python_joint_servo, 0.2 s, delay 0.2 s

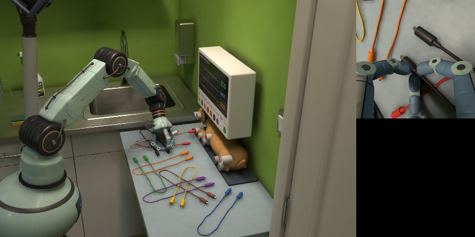R joints -36 48 84 -39 69 -36, 464 197 6, 8 -60 -80, -10 79 -61, 11, tips 0 -16 133, 12 4 133, -11 4 133. Torso joints 282. Camera 130 -1302 887, 23 88 -43, 97 -25 -1
arm.servo_j([-0.636, 0.834, 1.471, -0.685, 1.199, -0.635])
arm.gripper.move(0.011)
arm.move_thumb(0.000, -0.016, 0.133)
arm.move_index(0.012, 0.004, 0.133)
arm.move_middle(-0.011, 0.004, 0.133)
torso.move(0.282)

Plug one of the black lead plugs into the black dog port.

arm.servo_j([-0.636, 0.835, 1.474, -0.686, 1.199, -0.634])
arm.gripper.move(0.000)
arm.move_thumb(0.000, -0.012, 0.131)
arm.move_index(0.005, 0.003, 0.129)
arm.move_middle(-0.005, 0.003, 0.129)
